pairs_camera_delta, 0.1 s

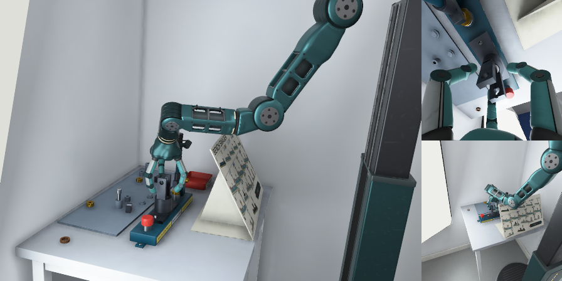R -144 139 1185, -8 97 24, 29 26 -92, 64, tips 0 -40 152, 35 20 153, -35 20 153. Base. Camera 563, 8 -97 -25

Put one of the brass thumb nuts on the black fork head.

position x=+3 y=-33 z=-9 rotation rx=+0.0 ry=+0.0 rz=-0.2 grip=+1 index index_x=+1 index_y=+1 index_z=+0 middle middle_x=+0 middle_y=+0 middle_z=+0
